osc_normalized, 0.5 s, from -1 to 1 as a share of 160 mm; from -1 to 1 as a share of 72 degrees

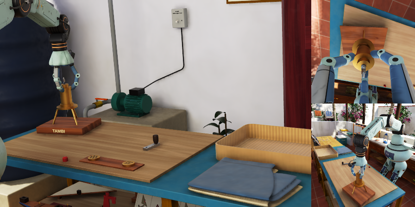R 621 246 867, 0 0 -100, -25 -97 1, 45, tips 0 -30 146, 31 10 145, -22 19 145. Base. Camera -817 -1232 1244, 79 57 -23, 57 -82 -8

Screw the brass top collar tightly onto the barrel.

[-0.002, 0.005, 0.022, 0.000, -0.003, 0.020, 0.22, 0.000, -0.197, 0.076, 0.281, 0.087, 0.133, -0.205, 0.198, 0.139, 0.000, 0.000, 0.000]
